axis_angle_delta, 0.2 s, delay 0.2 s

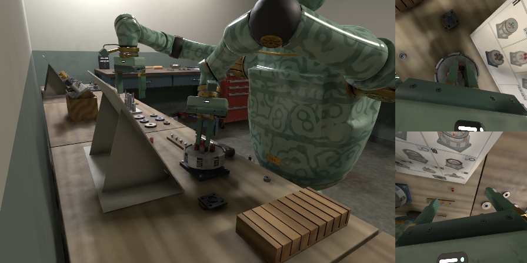R 500 -368 189, 1 0 -100, 36 -93 1, 110. L 404 -40 98, 33 33 -88, 71 -70 1, 15. Base. Camera 764 516 342, -50 -81 -31, -86 52 2

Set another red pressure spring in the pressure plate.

right position: 0.0 0.0 0.0
left position: 0.0 0.0 -1.0; gripper: 0.0
base: 0.0 0.0 0.0
